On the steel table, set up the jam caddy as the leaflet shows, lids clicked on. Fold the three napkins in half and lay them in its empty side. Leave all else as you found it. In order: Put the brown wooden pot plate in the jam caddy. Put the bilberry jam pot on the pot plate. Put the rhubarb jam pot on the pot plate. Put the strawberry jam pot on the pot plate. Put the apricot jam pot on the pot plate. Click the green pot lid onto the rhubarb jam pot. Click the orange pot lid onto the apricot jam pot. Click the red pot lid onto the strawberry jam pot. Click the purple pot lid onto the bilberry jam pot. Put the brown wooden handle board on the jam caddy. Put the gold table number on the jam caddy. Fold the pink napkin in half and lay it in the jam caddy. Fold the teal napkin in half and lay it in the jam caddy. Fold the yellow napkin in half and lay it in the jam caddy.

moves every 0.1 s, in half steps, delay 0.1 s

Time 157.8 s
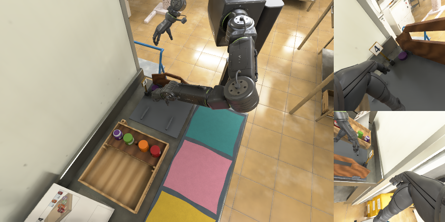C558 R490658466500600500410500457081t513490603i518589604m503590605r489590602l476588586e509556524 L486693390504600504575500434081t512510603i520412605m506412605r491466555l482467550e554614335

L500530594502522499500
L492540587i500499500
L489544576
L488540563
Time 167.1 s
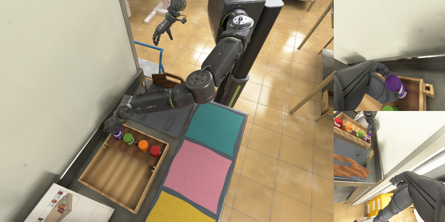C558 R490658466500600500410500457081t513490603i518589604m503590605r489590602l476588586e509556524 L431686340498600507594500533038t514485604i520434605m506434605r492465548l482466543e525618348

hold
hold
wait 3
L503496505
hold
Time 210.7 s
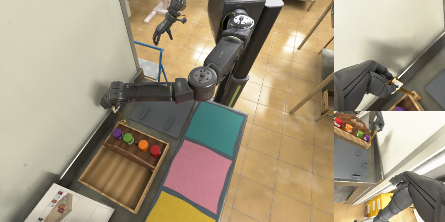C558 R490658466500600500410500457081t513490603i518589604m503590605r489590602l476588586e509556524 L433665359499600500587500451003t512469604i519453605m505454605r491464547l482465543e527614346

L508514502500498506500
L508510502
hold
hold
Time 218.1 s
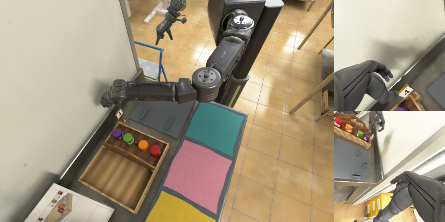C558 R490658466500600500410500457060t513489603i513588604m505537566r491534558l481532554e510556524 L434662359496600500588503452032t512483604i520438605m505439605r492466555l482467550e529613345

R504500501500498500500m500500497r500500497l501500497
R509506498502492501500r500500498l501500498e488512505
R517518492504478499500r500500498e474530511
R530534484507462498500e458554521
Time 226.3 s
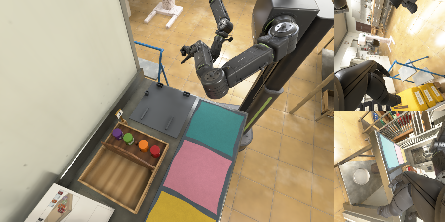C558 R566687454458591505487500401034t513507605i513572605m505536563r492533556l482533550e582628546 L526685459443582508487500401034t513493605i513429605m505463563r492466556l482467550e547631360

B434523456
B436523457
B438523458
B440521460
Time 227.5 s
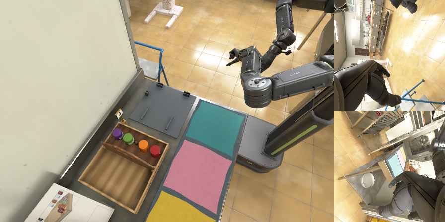C558 R628687432462591518457500410034t513507605i513572605m505536563r492533556l482533550e671628516 L590685449448582524458500409034t513493605i513429605m505463563r492466556l482467550e582631349

B493502495
B498502499
B500507500
B500514500
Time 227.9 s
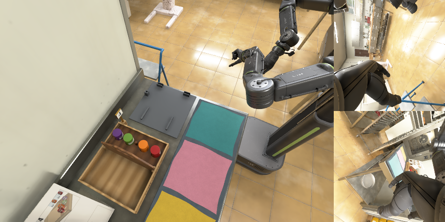C558 R628687431462591518457500410034t513507605i513572605m505536563r492533556l482533550e672628514 L591685449448582524457500410034t513493605i513429605m505463563r492466556l482467550e582631348

B499521500
B498528500
B497534500
B497539500
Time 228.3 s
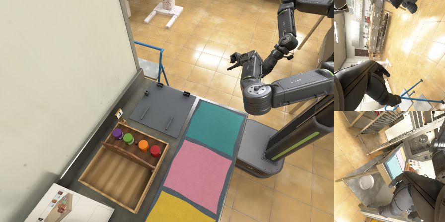C558 R624687422462591518457500410034t513507605i513572605m505536563r492533556l482533550e668628507 L587685440448582525457500410034t513493605i513429605m505463563r492466556l482467550e578631340

B496544500
B496549500
B496553500
B496557500
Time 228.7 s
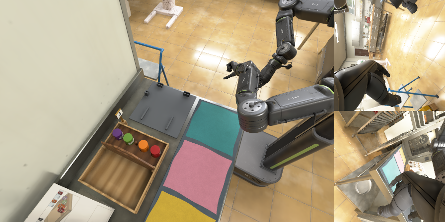C558 R614687401462591518457500410034t513507605i513572605m505536563r492533556l482533550e658628484 L577685419448582525457500410034t513493605i513429605m505463563r492466556l482467550e567631318

B496560501
B495563501
B495565500
B495567500
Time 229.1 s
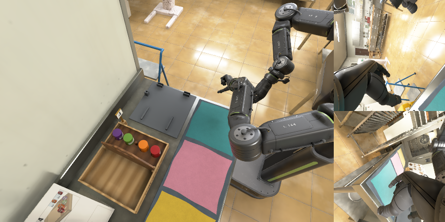C558 R603687379462591518457500410034t513507605i513572605m505536563r492533556l482533550e648628466 L566685397448582525457500410034t513493605i513429605m505463563r492466556l482467550e558631300

B495567500
B495567500
B496566500
B496565500
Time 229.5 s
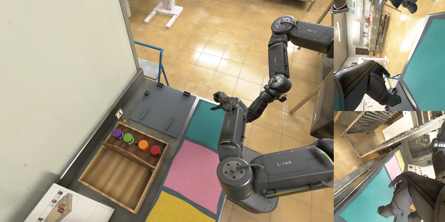C558 R588687349462591518457500410034t513507605i513572605m505536563r492533556l482533550e632628433 L551685367448582525457500410034t513493605i513429605m505463563r492466556l482467550e542631266

B495563500
B495560500
B496557500
B496553500
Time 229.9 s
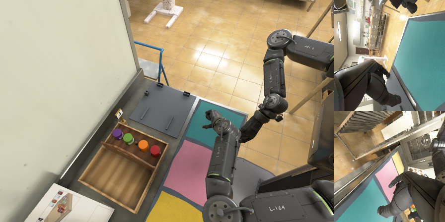C558 R576687325462591518457500410034t513507605i513572605m505536563r492533556l482533550e620628409 L539685343448582525457500410034t513493605i513429605m505463563r492466556l482467550e530631242

B496549501
B497544501
B497539500
B498533500
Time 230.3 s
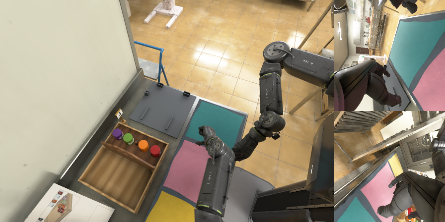C558 R567687307462591518457500410034t513507605i513572605m505536563r492533556l482533550e611628391 L530685325448582525457500410034t513493605i513429605m505463563r492466556l482467550e521631224

B498527500
B498520500
B499514500
B500507500
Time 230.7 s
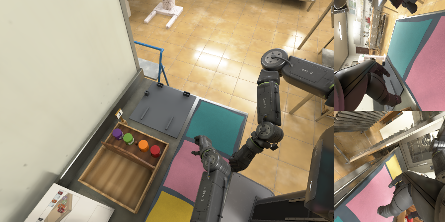C558 R563687299462591518457500410034t513507605i513572605m505536563r492533556l482533550e607628384 L526685316448582525457500410034t513493605i513429605m505463563r492466556l482467550e517631217

hold
hold
hold
hold
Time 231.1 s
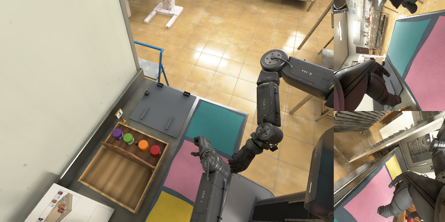C558 R563687299462591518457500410034t513507605i513572605m505536563r492533556l482533550e606628382 L526685316448582525457500410034t513493605i513429605m505463563r492466556l482467550e516631215

hold
hold
hold
B501501500
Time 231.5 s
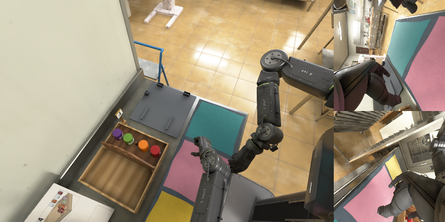C558 R563687298462591518457500410034t513507605i513572605m505536563r492533556l482533550e606628382 L525685316448582525457500410034t513493605i513429605m505463563r492466556l482467550e516631215

B501503500
B502504500
B502505500
B503506500
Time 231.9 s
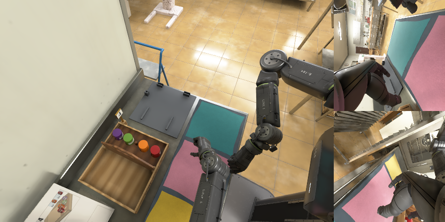C558 R561687298462591518457500410034t513507605i513572605m505536563r492533556l482533550e605628381 L524685315448582525457500410034t513493605i513429605m505463563r492466556l482467550e515631215

B503506500
B503507500
B503508500
B504508500
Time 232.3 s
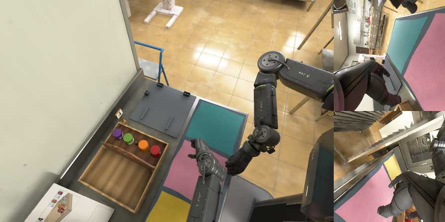C558 R559687296462591518457500410034t513507605i513572605m505536563r492533556l482533550e602628379 L521685313448582525457500410034t513493605i513429605m505463563r492466556l482467550e512631212

B505508500
B505509500
B504510500
B504510500
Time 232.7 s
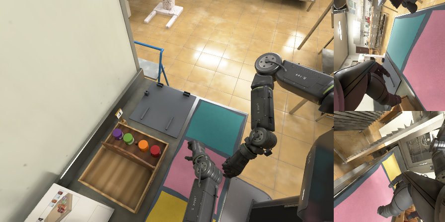C558 R555687293462591518457500410034t513507605i513572605m505536563r492533556l482533550e598628377 L517685311448582525457500410034t513493605i513429605m505463563r492466556l482467550e508631210

B504509500
B504509500
B504509500
B504509500
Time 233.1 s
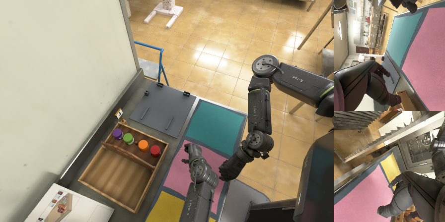C558 R551687290462591518457500410034t513507605i513572605m505536563r492533556l482533550e595628374 L514685308448582525457500410034t513493605i513429605m505463563r492466556l482467550e505631207

B504508500
B504508500
B504507500
B503506500
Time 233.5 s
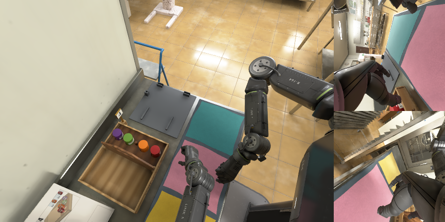C558 R548687288462591518457500410034t513507605i513572605m505536563r492533556l482533550e592628372 L511685306448582525457500410034t513493605i513429605m505463563r492466556l482467550e502631205

B502505500
B502504500
B502503500
B501503500
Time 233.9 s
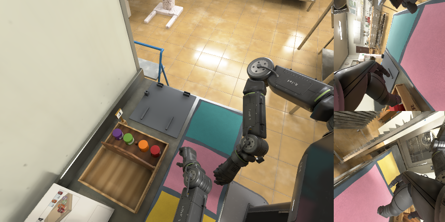C558 R546687287462591518457500410034t513507605i513572605m505536563r492533556l482533550e590628371 L509685305448582525457500410034t513493605i513429605m505463563r492466556l482467550e500631204

hold
hold
hold
hold
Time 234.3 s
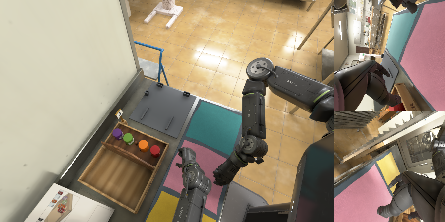C558 R546687287462591518457500410034t513507605i513572605m505536563r492533556l482533550e590628370 L509685304448582525457500410034t513493605i513429605m505463563r492466556l482467550e500631204

hold
hold
hold
hold
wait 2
